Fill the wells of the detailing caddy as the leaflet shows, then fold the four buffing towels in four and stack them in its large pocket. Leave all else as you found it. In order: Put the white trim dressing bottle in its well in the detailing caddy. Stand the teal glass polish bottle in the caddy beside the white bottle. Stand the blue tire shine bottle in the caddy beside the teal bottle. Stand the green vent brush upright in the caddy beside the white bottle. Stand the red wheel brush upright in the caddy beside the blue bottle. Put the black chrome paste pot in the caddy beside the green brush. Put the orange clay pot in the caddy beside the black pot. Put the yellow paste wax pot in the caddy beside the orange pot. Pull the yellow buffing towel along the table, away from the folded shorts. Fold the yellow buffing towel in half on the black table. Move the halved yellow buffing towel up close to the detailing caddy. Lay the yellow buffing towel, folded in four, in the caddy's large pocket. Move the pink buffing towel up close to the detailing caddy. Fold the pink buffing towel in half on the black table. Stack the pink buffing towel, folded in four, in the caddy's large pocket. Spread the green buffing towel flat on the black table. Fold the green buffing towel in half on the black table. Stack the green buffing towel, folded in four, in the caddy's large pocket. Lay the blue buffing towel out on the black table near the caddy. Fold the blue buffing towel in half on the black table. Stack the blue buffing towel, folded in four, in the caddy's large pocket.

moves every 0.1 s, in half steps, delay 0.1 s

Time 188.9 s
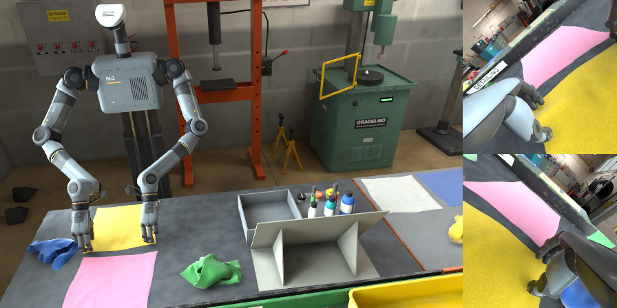C530 R354734495500600500514500401043t517516624i526576625m506576624r487540567e291661582 L410734505500600500487500599044t516484624i526424625m506424624r487459566e454665604

Rt500505499i500495500 Lt501496500i500505500m500505500
Rt500505500i500495500m500495500 Lt501496500i500505500m500505500
Rt500504500i500495500m500496500 Lt500495500i500505500m500505500
R501504498i500495500m500496500 Lt500495500i500505500m500505500
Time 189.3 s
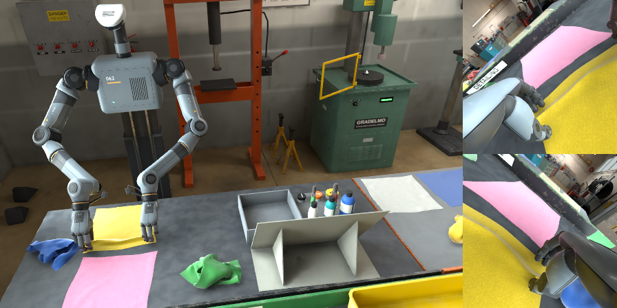C530 R354734495500600500514500401033t517521623i526570625m506571624r487540567e291661582 L410734504500600500487500599035t517481624i526430625m506430624r487459566e454665604

Rt500505500i500495500m500495500 Lt500495500i500505500m500505500
Ri500495500 Lt500495500i500505500m500505500
Rt500505500i500495500m500495500 Lt500495500i500505500m500505500
Rt500505500i499495500m500495500 Lt500495500i500505500m500505500
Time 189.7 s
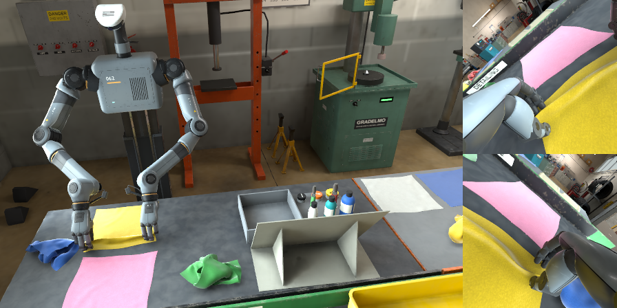C530 R354734495500600500514500401023t516525624i525564625m506565624r487540567e291661582 L410734504500600500487500599024t516476624i525435625m506436624r487459566e454665604

Ri499494500 Lt501495500i500505500m500505500
Rt501505500i499494500m500495500 Lt501494500i500505500m500505500
Rt501505500i499494500m500495500 Lt501494500i500505500m500505500
Rt500505500i499494500m500495500 Lt500494500i499505500m500505500
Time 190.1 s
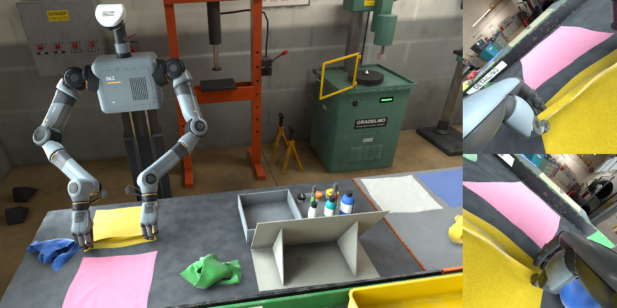C530 R354734495500600499514499401013t516530624i525558625m506560624r487540567e291661582 L410734504500600500487500599013t517471624i525441625m506442624r487459566e454665604

Rt500505500i499493500m500495500 Lt500494500i499506500m500505500
Rt500505500i499493499m500495500 Lt500494500i499506500m500505500
Rt500506500m500495500 Lt500494500i499506499m500505500
Rt500507500m500495500 Lt500493500i499506499m500505500
